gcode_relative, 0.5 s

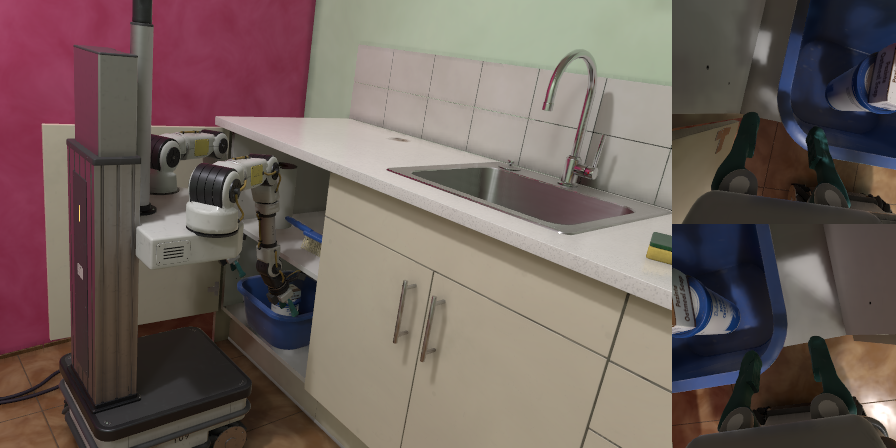R 440 -18 192, 49 1 -87, 4 -100 0, 52. L 436 320 193, 50 -1 -87, -2 -100 0, 52. Camera -580 -1396 1054, 62 72 -31, 78 -61 12

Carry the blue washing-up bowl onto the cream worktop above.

T1 G91 G1 X15.3 Y2.5 Z-8.8 A0.3 B-0.6 C-0.9 S52.0
T2 G91 G1 X16.4 Y1.9 Z-9.9 A0.1 B0.3 C0.9 S52.0
